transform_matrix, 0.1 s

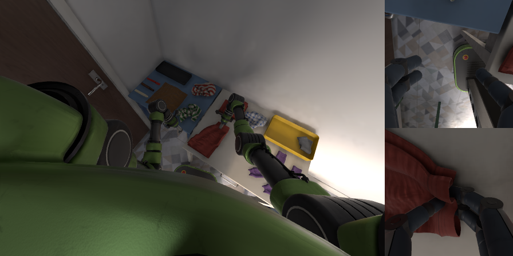R 534 -70 788, -8 3 -100, 96 -26 -8, 0, tips 0 -13 143, 12 6 147, -12 1 144. L 372 244 861, 0 2 -100, -18 -98 -2, 75, tips 0 47 146, 12 -45 146, -12 -45 147. Base. Camera 88 19 1670, 37 12 -92, 31 -95 0
right matrix: 0.262 0.962 -0.076 0.534 0.965 -0.260 0.026 -0.070 0.006 -0.080 -0.997 0.788; gripper: 0.000; thumb: 0.000 -0.013 0.143; index: 0.012 0.006 0.147; middle: -0.012 0.001 0.144
left matrix: 0.984 -0.180 0.004 0.372 -0.180 -0.983 0.018 0.244 0.000 -0.018 -1.000 0.861; gripper: 0.075; thumb: 0.000 0.047 0.146; index: 0.012 -0.045 0.146; middle: -0.012 -0.045 0.147
base: 0.000 0.000 0.000

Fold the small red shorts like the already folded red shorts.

right matrix: 0.263 0.962 -0.075 0.533 0.965 -0.262 0.025 -0.071 0.004 -0.079 -0.997 0.786; thumb: 0.000 0.012 0.129; index: 0.012 -0.018 0.133; middle: -0.012 -0.019 0.133
left matrix: 0.984 -0.180 0.003 0.372 -0.180 -0.983 0.018 0.244 0.000 -0.018 -1.000 0.861; gripper: 0.076; middle: -0.012 -0.046 0.147
